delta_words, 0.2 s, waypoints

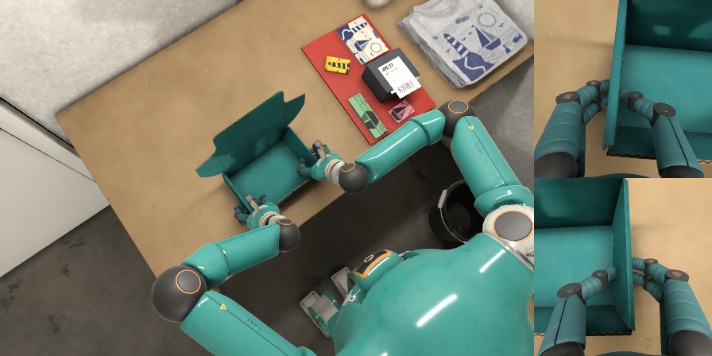R 119 1071 335, -37 81 46, 79 1 61, 16, tips 0 -16 144, 12 16 145, -12 16 145. L -50 1076 202, -39 80 46, 77 1 64, 4, tips 0 2 143, 12 -19 146, -12 -19 146. Base. Camera 1112, 0 97 25, 100 0 0

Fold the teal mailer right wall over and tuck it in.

R down 5 away 1 tipaway 0 close 15t500518492i500485495m500486495 L away 1 close 4t500489494i500513496m500514496 B500500500
